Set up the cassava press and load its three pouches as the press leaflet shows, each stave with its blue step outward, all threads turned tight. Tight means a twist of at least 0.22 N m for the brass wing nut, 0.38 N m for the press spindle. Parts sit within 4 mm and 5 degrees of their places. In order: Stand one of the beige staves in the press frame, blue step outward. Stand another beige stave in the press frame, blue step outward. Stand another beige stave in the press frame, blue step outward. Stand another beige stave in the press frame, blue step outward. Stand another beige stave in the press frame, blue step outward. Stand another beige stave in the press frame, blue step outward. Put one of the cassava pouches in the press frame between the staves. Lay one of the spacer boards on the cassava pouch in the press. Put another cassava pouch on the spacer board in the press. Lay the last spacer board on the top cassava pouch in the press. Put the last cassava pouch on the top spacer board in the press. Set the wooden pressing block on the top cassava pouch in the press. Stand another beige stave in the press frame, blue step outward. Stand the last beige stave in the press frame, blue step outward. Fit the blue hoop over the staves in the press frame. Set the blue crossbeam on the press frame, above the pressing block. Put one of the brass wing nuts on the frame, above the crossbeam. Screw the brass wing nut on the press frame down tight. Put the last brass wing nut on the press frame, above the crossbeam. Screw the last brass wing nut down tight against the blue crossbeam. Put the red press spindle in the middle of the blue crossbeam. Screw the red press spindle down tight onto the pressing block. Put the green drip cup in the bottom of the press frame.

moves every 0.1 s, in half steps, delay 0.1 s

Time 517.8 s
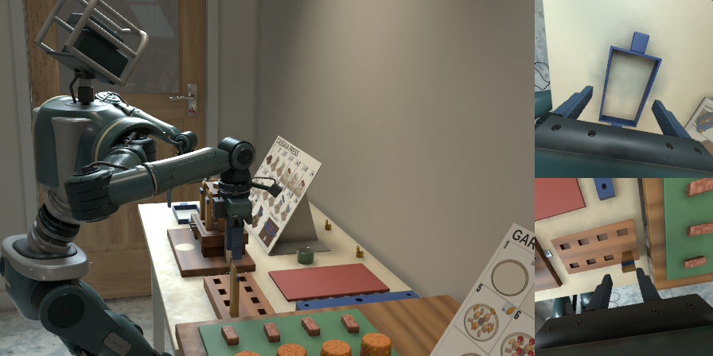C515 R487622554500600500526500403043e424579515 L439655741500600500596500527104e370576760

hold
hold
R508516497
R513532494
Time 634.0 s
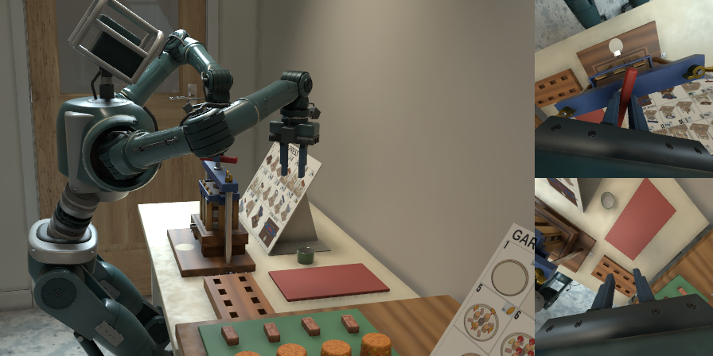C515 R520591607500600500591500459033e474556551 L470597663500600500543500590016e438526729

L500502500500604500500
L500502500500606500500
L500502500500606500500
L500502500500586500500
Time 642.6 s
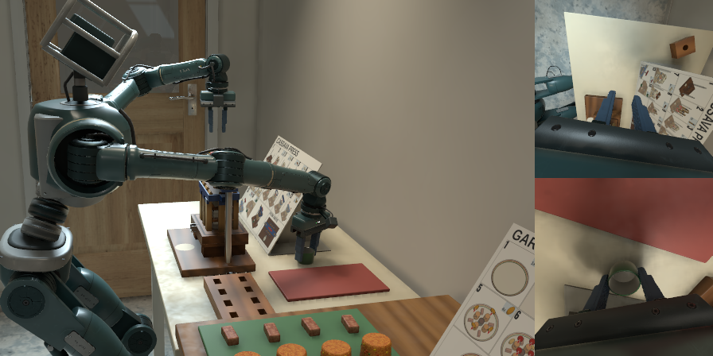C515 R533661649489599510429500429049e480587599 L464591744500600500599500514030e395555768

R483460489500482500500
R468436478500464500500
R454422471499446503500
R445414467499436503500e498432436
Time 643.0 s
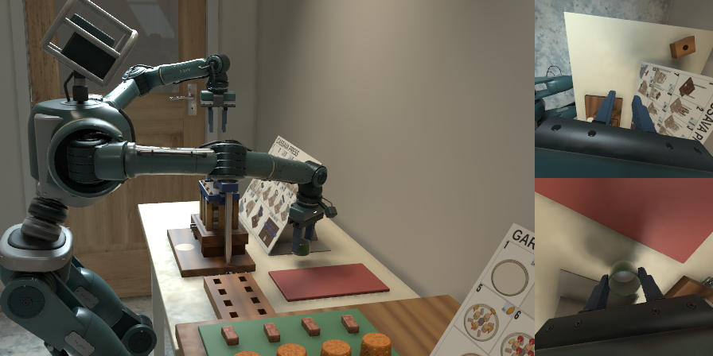C515 R527649645488599508448500414049e482578589 L464591743500600500599500514030e395555768

R443412468499432503500
R442412471497432502500
R443412473497432502500
R443410476499430503500
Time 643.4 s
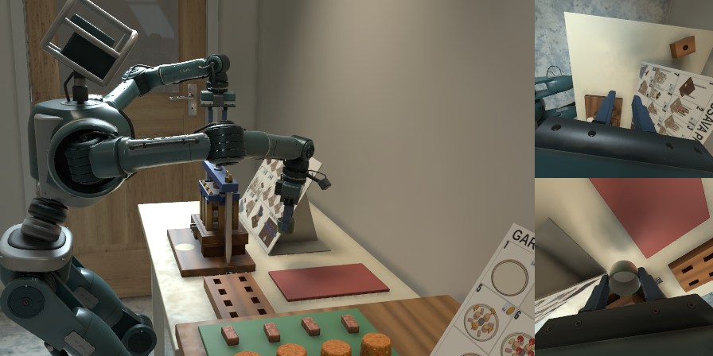C515 R515631639486599501495500400049e480565578 L464591744500600500599500514030e395555768

R446410476499430503500
R446412481498432501500
R447410485497432502500
R448412487498432504500
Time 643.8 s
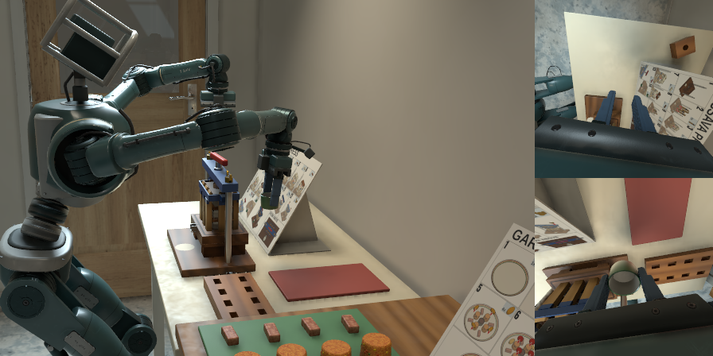C515 R505615635487599495537500407049e478558572 L464591743500600500599500514030e395555768

R447414489499432503500
R448424491498432501500
R449432496498432501500e484466494
R450450497499432503500e487474494
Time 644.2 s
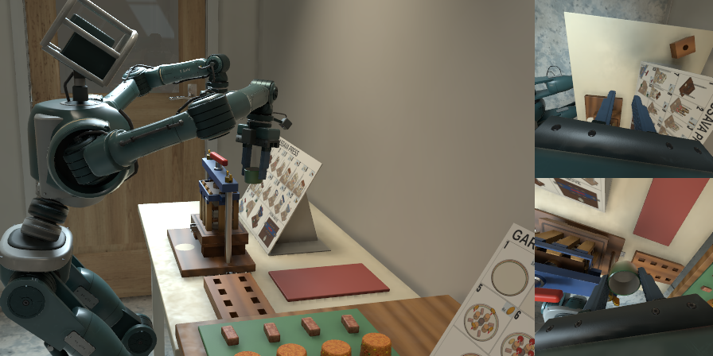C515 R493596632492599488581499441049e473549569 L464591743500600500599500514030e395555768

R450466500499432503500e489480495
R451482502498432501500e485474496
R451490506498434501500e486476497
R451496509498434501500e493488500
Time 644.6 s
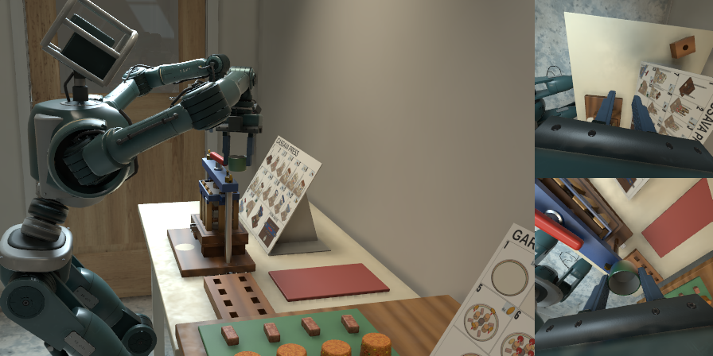C515 R483591633498599485599500487049e471544568 L464592744500600500599500514030e395556768

R452498510499432503500e500498500
R451502513499432503500
R451504516501432502500
R452512518500432500500
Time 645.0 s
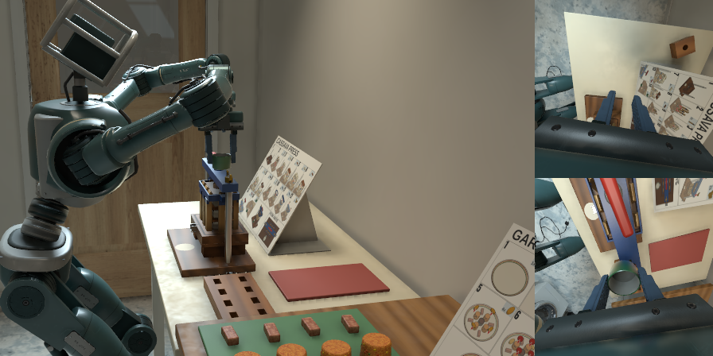C515 R472591635506599486593500536049e471544569 L464591743500600500599500514030e395555768

R451520520498432501500
R452534525498434501500
R451546528499432503500e512514526
R452564529501432502500
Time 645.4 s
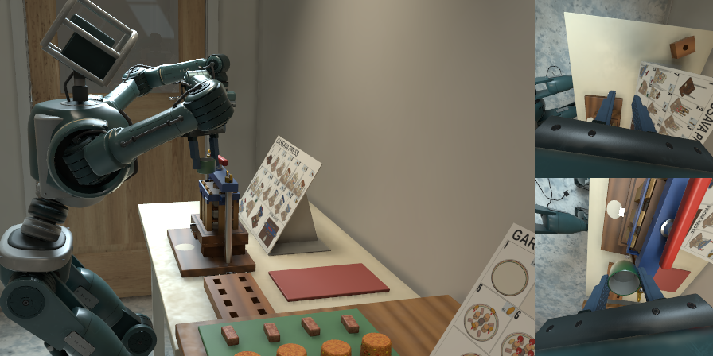C515 R462598640512599490565500576049e473547573 L464592744500600500599500514030e395556768

R452578529501434502500
R453590531501438502500
R458594530500442500500
R459596529500444500500
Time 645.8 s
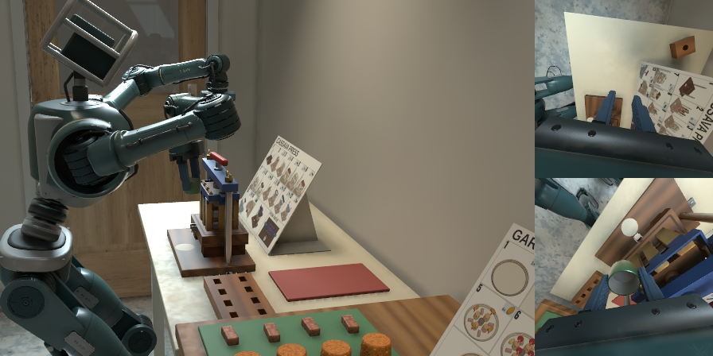C515 R453616647515599496526500597049e478555582 L464591744500600500599500514030e395556768

R462596530501446502500
R464598529501452502500e512550550
R468598528501456502500
R472594523500464500500
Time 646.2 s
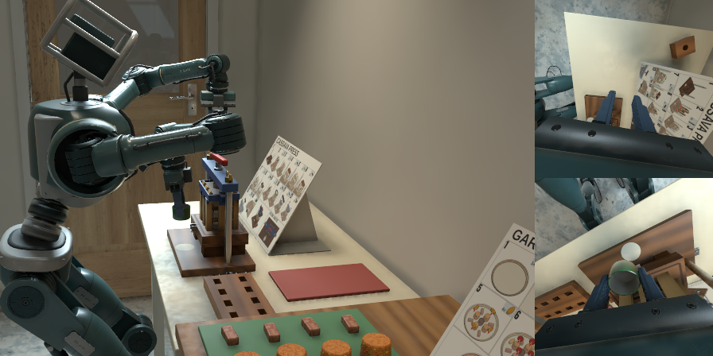C515 R446636653515599502490500599049e480566593 L464591744500600500599500514030e395555768

R481586518500472500500
R486564512500482500500
R493542507501490502500
R497520502
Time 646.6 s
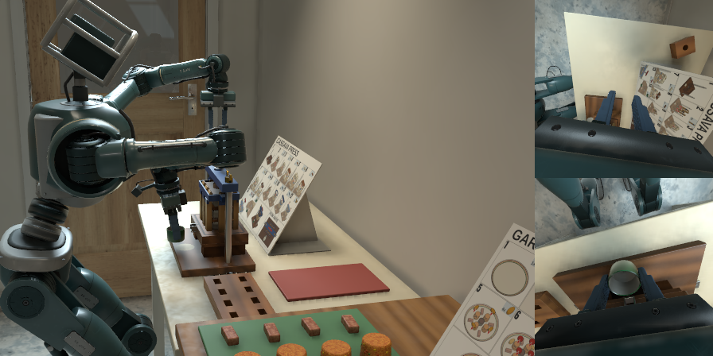C515 R443650656515599503476500597049e481574599 L464591744500600500599500514030e395556768

R500506500500498500500
hold
hold
R511506502
R523512502501502497500
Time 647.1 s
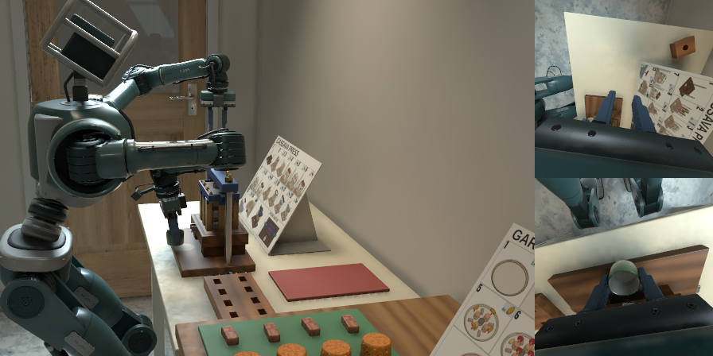C515 R443652656514599504474500597049e481576599 L464591744500600500599500514030e395556768

R528512503
R525506505
R518506505
R511508502
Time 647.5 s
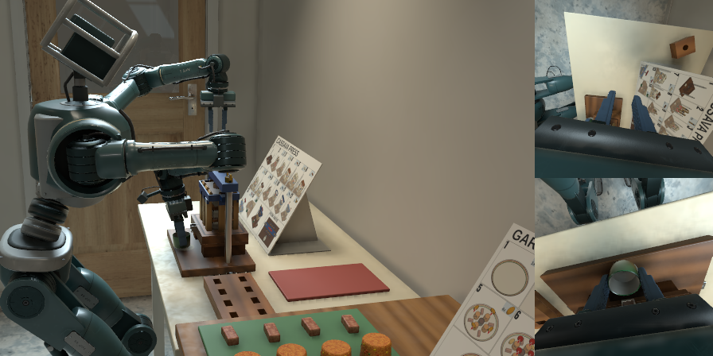C515 R448654657516599504475500597049e481577597 L464591744500600500599500514030e395556768

hold
R502502499
R500502500
hold
R500502500500500500511
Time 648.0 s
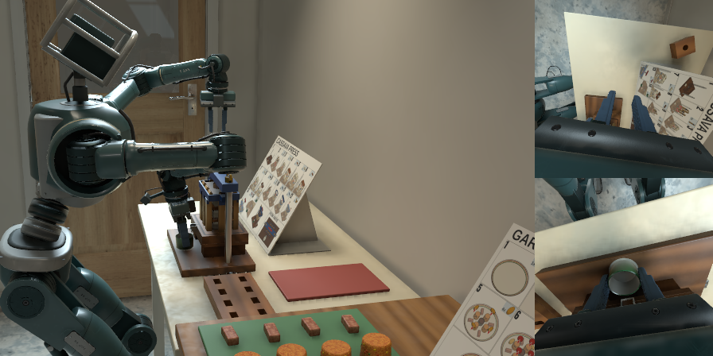C515 R449655657516599504475500597049e481577597 L464591743500600500599500514030e395556768

hold
hold
hold
R500496500
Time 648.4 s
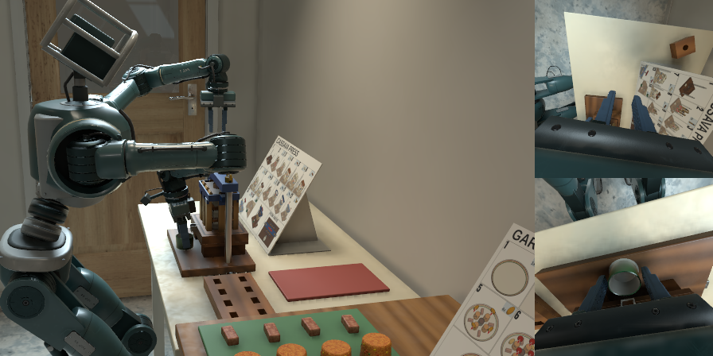C515 R449655657515599504475500597060e481577597 L464591744500600500599500514030e395556768

R497480499
R494462499500500500506
R492448498
R491440494
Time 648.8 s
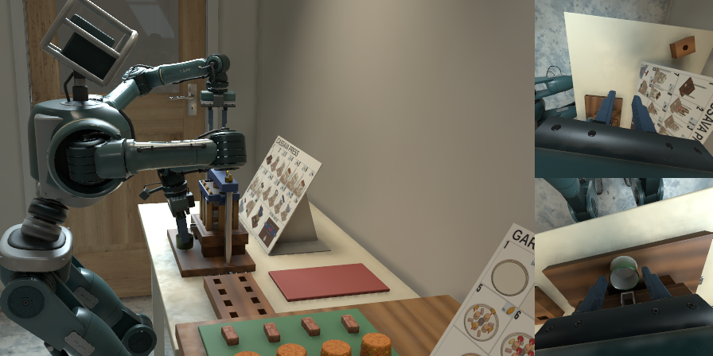C515 R448650657515599504475500597065e481575596 L464591744500600500599500514030e395556768

R490428478
R494418458
R501420444
R507428438
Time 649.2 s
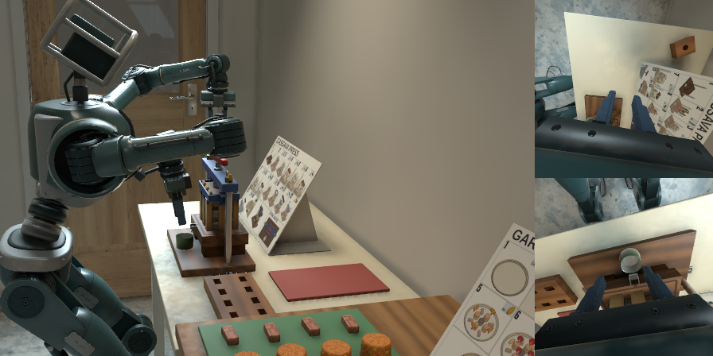C515 R447632650516599504475500597066e480564587 L464591744500600500599500514030e395556768

R507446450
R504464466
R502484484
hold
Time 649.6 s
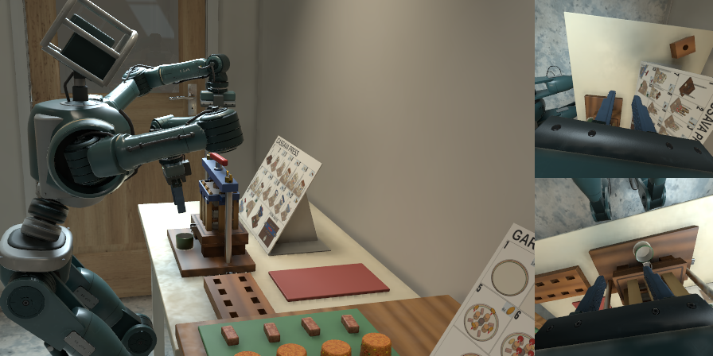C515 R448624642516599504474500597066e478559576 L464591743500600500599500514030e395556768

hold
hold
R500500500500502500500
hold
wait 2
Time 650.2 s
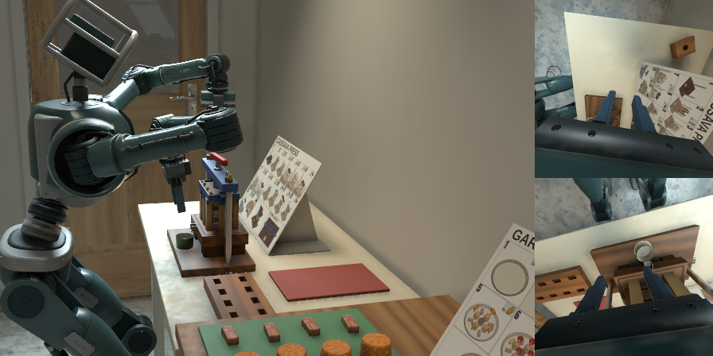C515 R448624642515599504475500597066e479559577 L464591744500600500599500514030e395556768

hold
hold
hold
hold
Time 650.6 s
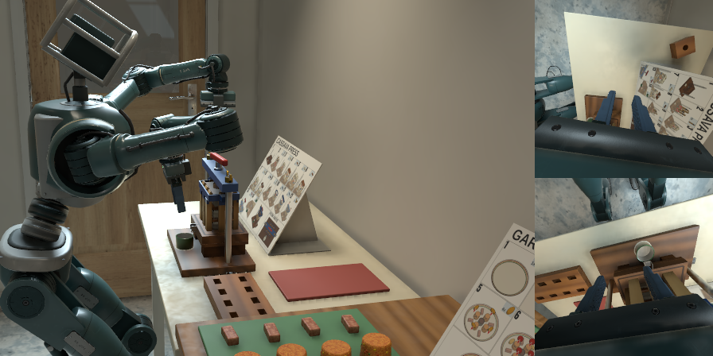C515 R448624642516599504475500597066e478559577 L464591744500600500599500514030e395556768

hold
hold
hold
hold
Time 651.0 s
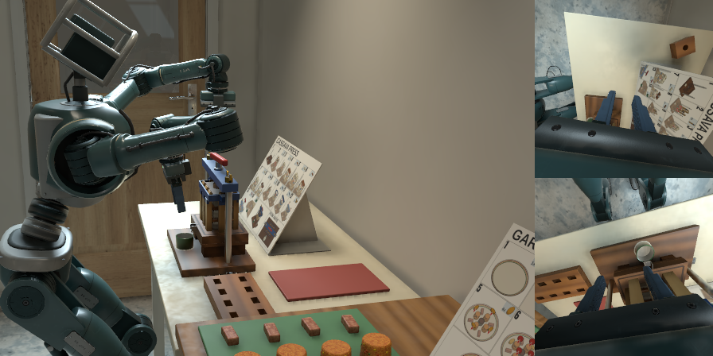C515 R448624642516599504475500597066e478559577 L464591744500600500599500514030e395556768

done
